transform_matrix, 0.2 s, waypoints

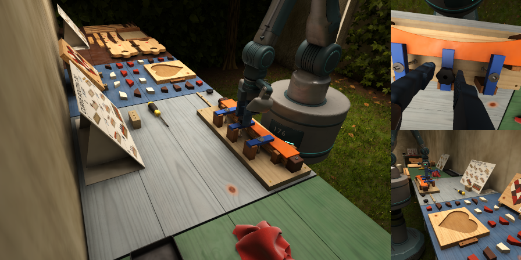R 354 -91 108, 0 -1 -100, 54 84 -1, 45. Base. Camera 1054 260 597, -62 -53 -58, -66 75 3
matrix: -0.841 0.541 -0.003 0.354 0.541 0.841 -0.008 -0.091 -0.002 -0.008 -1.000 0.108; gripper: 0.045
base: 0.000 0.000 0.000

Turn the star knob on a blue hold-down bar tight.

matrix: -1.000 0.013 -0.007 0.343 0.013 1.000 -0.005 -0.089 0.007 -0.005 -1.000 0.108
